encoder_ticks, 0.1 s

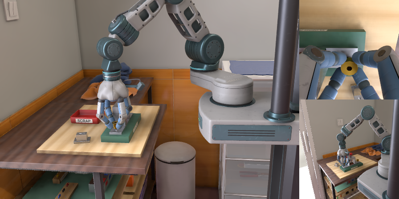R joints 55 -92 28 106 0 46 -7, 465 95 76, 0 0 -100, 73 69 0, 21, tips 0 -20 156, 20 0 157, 0 20 157, -20 0 157. Torso joints 563. Base. Camera 194 1112 502, 14 -94 -31, -99 -13 -4
2674,1003,2365,3254,2051,2574,1972,21,0,-20,156,20,0,157,0,20,157,-20,0,157,563,0,0,2048

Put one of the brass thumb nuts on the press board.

2643,1039,2364,3208,2052,2621,1966,6,0,-8,150,0,0,146,0,0,146,-1,0,147,563,0,0,2048
